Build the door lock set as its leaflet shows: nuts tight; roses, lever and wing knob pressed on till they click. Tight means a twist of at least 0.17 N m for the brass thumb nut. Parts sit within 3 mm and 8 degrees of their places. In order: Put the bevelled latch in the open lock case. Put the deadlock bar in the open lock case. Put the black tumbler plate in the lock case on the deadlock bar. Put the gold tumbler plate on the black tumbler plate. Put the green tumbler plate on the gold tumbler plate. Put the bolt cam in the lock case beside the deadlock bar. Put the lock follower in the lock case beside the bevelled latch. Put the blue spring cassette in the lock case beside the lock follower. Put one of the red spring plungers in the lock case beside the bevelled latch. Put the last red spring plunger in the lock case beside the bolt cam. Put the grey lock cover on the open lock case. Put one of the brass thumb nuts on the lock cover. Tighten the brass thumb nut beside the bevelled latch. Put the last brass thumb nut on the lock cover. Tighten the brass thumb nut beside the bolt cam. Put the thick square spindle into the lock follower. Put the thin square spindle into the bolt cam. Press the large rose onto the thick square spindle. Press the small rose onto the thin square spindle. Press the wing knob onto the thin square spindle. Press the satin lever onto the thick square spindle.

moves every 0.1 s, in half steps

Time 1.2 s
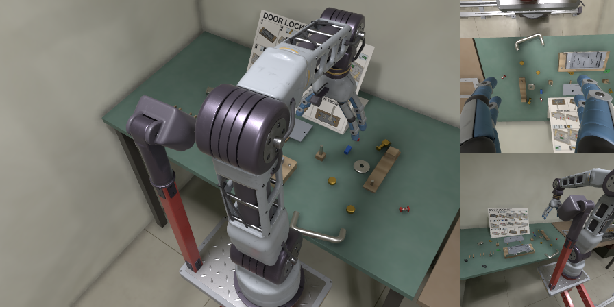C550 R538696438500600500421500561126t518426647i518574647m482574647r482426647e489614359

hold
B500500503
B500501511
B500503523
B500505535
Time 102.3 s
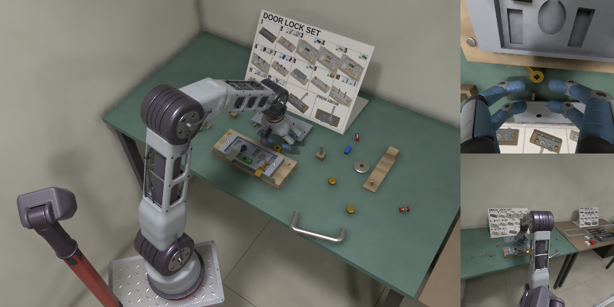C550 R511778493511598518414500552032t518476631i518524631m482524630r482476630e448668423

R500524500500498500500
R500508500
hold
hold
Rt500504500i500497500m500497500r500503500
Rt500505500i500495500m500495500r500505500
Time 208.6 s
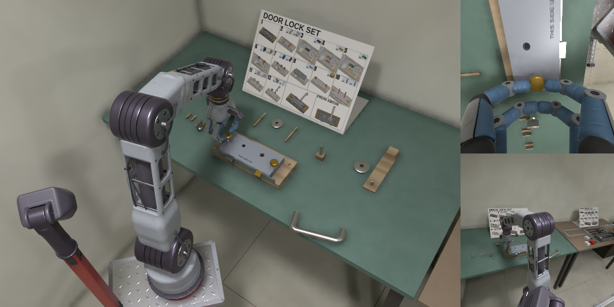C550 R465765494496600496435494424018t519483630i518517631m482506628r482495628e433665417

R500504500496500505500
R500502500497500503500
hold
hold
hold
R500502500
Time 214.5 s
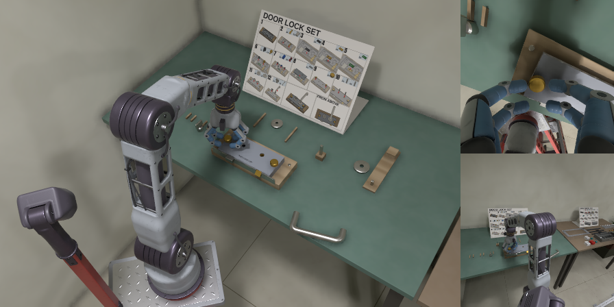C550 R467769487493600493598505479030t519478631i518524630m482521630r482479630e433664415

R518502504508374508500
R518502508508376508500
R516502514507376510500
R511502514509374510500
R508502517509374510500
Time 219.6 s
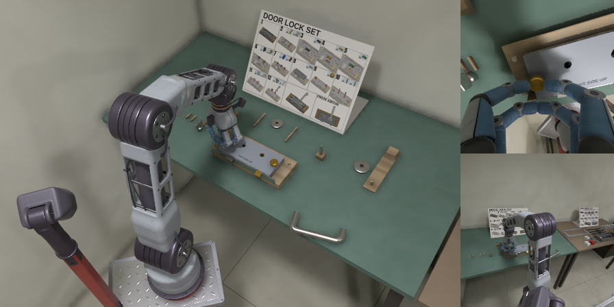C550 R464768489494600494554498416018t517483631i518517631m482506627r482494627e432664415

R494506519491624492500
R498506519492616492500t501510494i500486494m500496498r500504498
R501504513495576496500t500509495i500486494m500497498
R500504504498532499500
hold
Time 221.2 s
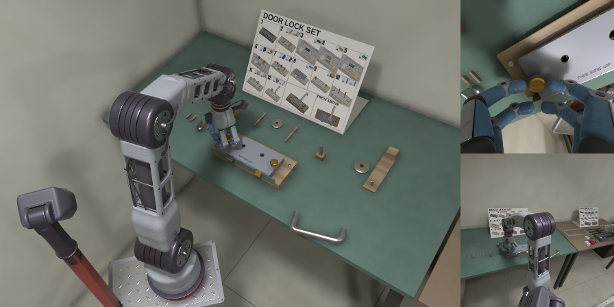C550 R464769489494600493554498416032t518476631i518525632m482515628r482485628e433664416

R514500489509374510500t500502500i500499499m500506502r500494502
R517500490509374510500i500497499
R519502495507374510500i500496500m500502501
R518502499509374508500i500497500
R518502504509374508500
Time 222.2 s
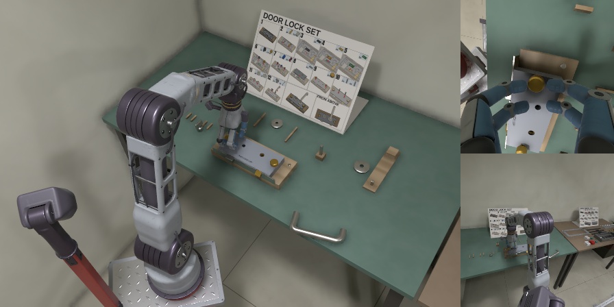C550 R472769489493599493541510590027t518478631i518522631m482521631r482479630e436665419

R500502520509374510500
R496502520509374510500
R493500516509376510500
R489500515509376508500
R486500511509376508500
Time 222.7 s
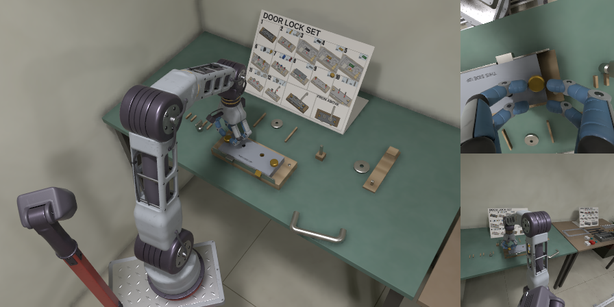C550 R471770495493600493428500570027t518478631i518522631m482521631r482479630e437666422

R483500510509374510500
R481500505507374510500
R482500501508374508500
R482498496509376508500
R482498492509376510500
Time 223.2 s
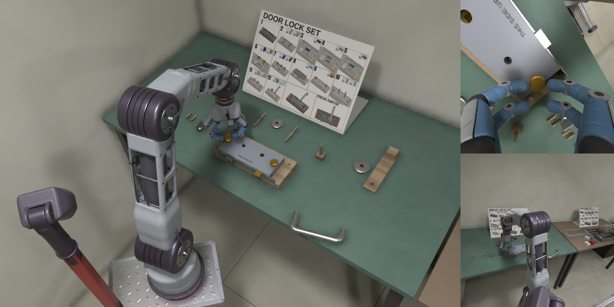C550 R467769496494600493406492466027t518478631i518522631m482521631r482479630e435666422

R485498489507382510500
R492498492504424506500
R497498497503470503500
hold
R500500500500500500500
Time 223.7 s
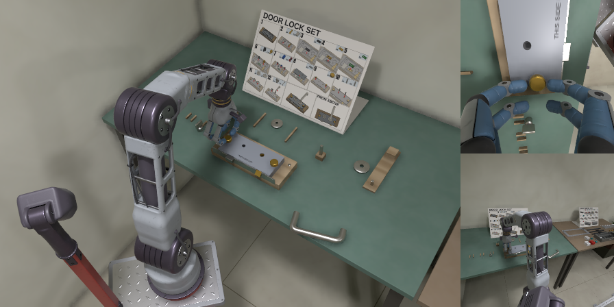C550 R464769494493600493440490421027t518478631i518522631m482521631r482479630e434665420

Rt500502500i500498500m500498500r500501500
R500502500500502500500t500505500i500495500m500495500r500505500
Ri500495500
R500500500500504500500t500504500i500500499m500495500r500505500
Rt500498500i500501500m500495500r500505500
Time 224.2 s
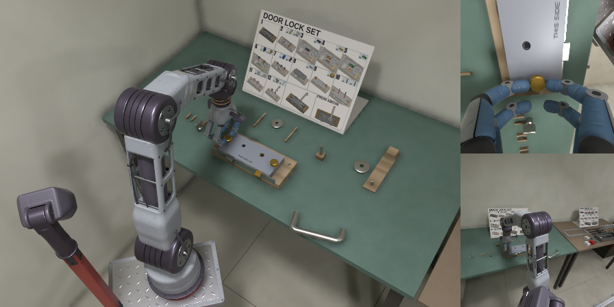C550 R464769494493600493438490422021t518482631i518519631m482517631r482484630e434665420

Rt500499499i500498499m500500499r500500501
R502502501498510499500t500506496i500486494m500489494r500510494
R507502505495552496500t500515491i500475485m500480486r500520486
R513502510494596493500t500520487i500470478m500474480r500526479
R517502510493620490500i500471479m500482487r500518487
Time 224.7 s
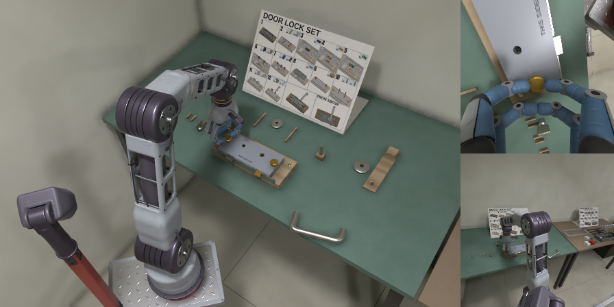C550 R466769495493600493415490448019t518483630i518518630m482506624r482494625e435666421

R519502506491624490500t500521487i500469479m500481488r500519488
R519502502491624490500
R519502497491626490500i500470480m500482488r500518488
R518502495491626490500t501519488i500472483m500484489r500516489
R517502492491626490500t501517489i500475486m500487491r500514491
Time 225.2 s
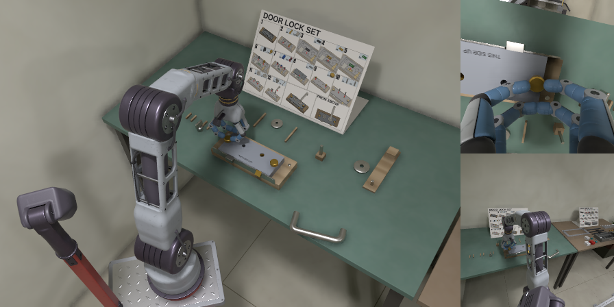C550 R470769495494600493416498554018t518483631i518517630m482505626r482494626e436666423

R515502487491624490500t501516490i500477488m500489493r500512492
R509502484491624490500t500514490i500480490m500491494r500510494
R506502481491626490500t500513492i500483492m500493496r500508496
R500502480491626490500t500512492i500485493m500495497r500506496
R495502481491626490500t500511493i500486494m500496498r500505497
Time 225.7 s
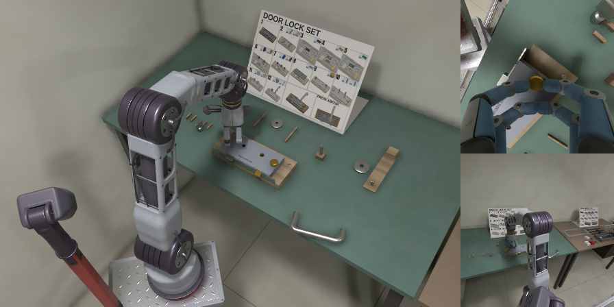C550 R473769491494600493500507600018t518482632i518516630m482505626r482494627e436666420

R493502482491624492500i500487495r500504498
R488502484491624492500i500488496m500497499r500503498
R484502486491626490500t500510493i500489496
R480502491491626490500
R480502496491626492500m500498499r500503498
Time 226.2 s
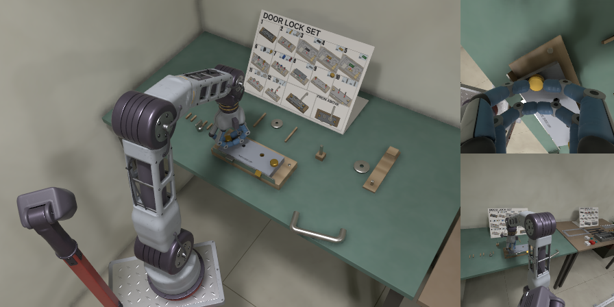C550 R470769487494600494594508533018t518482631i518517630m482506627r482494627e434664416

R478502499491626492500
R481504505491624492500i499488495m500497498r500504497
R481504509491624492500t501511494i499487495m500496498r500505497
R483504514491626492500t501511493i499486494m500495497
R486504518491626490500t501512493i499484493m500494497r500507496
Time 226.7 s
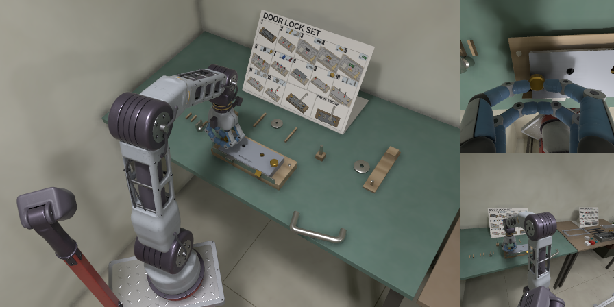C550 R465768488493600493571500429018t518483630i518517631m482506627r482494627e432664415

R491504520491626492500i499484492r500506496
R496506520491624492500t500511494i499484492
R500506520492616492500t500510494i499484492m500495497
R501504512493576495500
R502504505
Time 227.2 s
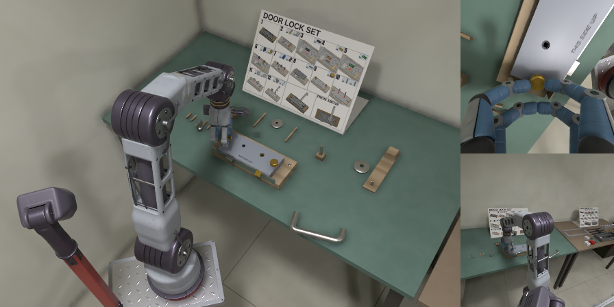C550 R463769492494600493484492402018t519484630i518518632m482506626r482494627e433665418

R502504501500506500500
hold
hold
R501504498500496500500t500507497i500487494m500496498r500504498
Rt500502499i500495498m500499499r500502499
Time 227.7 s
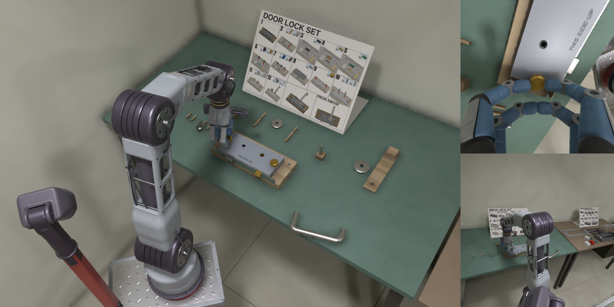C550 R463769492494600493478492403018t519484630i518518632m482506626r482494627e433665418

R502504501499496502500t500499500i500500501m500501500r500499500
R501504498501488503500i500501500
R501502492504446506500t500498500i500501500r500499500
R500502485506402507500i500501500m500501500r500499500
R504502482507380510500t500496500i500503500m500503500r500497500
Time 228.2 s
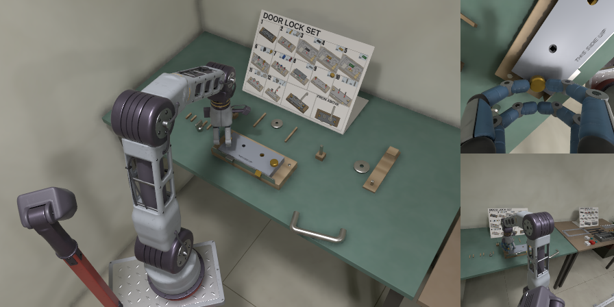C550 R464769491494600493513494401022t519482629i518520632m482507627r482492627e433665417

R508500482509374510500t500494500i500506499m500510501r500491501
R512500483509374510500t500496501m500512502r500489502
R512500488509374510500t500499501i500502499m500510503r500490503
R517500492509374510500i500498500m500506503
R519500495509374510500i500497500m500503502
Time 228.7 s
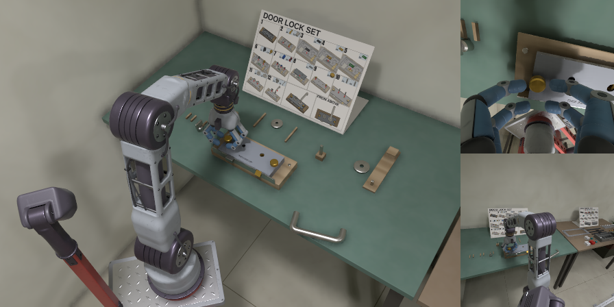C550 R467769487493600493595504468031t519478630i518525631m482519630r482480630e433664415

R518500499509376508500i500497500m500502501r500498501
R518502504509376508500
R518502508508374508500r500499500
R517502512507374510500
R511502514509374510500
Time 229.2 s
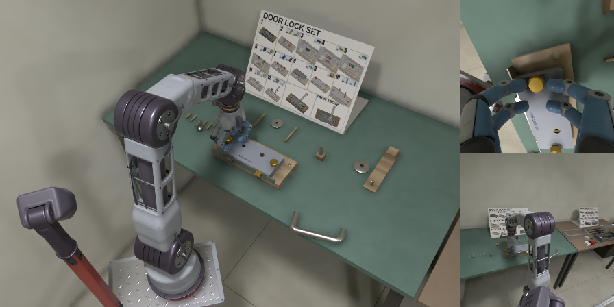C550 R471769488494600493569510571028t519478630i518522631m482521631r482479631e435665418

R508502517509374510500
R505502519509374508500
R500502520509376508500
R496500518509376510500
R492500518507374510500
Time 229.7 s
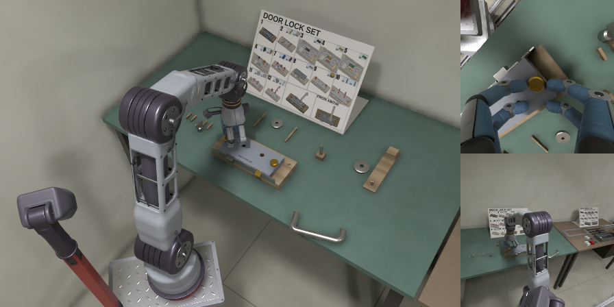C550 R472770493493600493466504594028t519478630i518522631m482521631r482479631e437666421

R489500515509374508500
R486502511509376508500
R483500508509376510500
R482500507507374510500
R482498501509374510500
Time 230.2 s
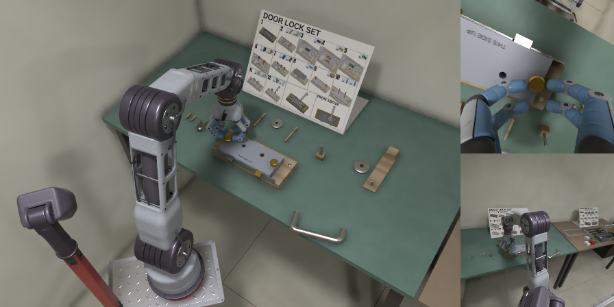C550 R468770496493600493401494510028t519478630i518522631m482521631r482479631e436666423

R482498496509374510500
R482498492509376508500
R485500489508384508500
R491498492504424506500
hold
